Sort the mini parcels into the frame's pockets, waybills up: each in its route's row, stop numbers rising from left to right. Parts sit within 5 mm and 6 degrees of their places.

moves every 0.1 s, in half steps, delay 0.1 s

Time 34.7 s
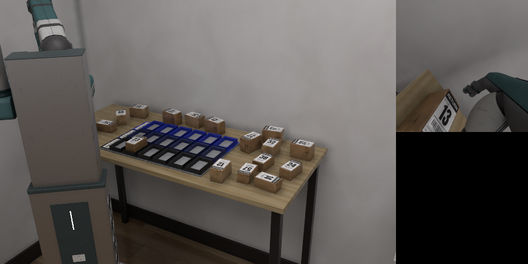C523 R318683733523593529422500562096t515480619i521609623m504613621e335545695

Ri500504497
R499502497i500504497
R500514496i501504497
R501528494500498500500i501504497
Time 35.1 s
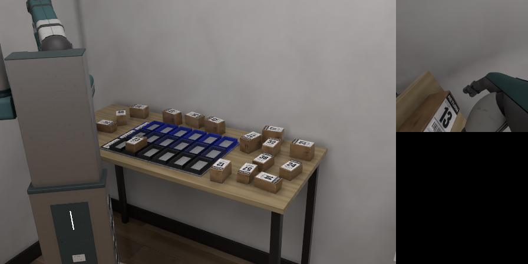C523 R318684732523593529422500562096t515480619i521609623m504613621e334546695

R500524496i500504497
Ri500504497
R500500500500500500500i500504497
Ri500504497
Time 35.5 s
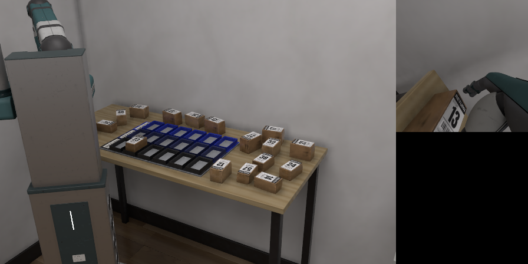C523 R318687732523593529421500562096t515480619i521609623m504613621e334549696

Ri500504497
R500504500i500504497
R500510500t500503502i501501500m500496502
R500512500t500505503i501492503m500495503
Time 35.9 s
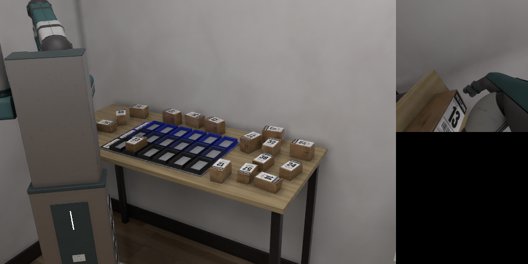C523 R318688732523593529421500562096t515481619i521609623m504613622e334549696

R500512500t500506503m500495503
R500512500t500506503i500494502m500495502
R502510501i500495500m500495501
R502510501t500505502i499500500m500495501
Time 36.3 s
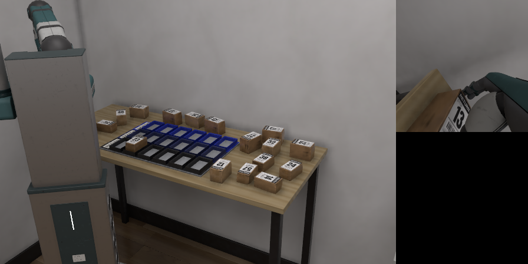C523 R318690732523593529421500562096t515487623i521601625m504606625e333552697

R500512500t500505501m500494500
R500512500t500499500i500502500m500495500
R500512500m500495500
R500510500i501500500m500495500
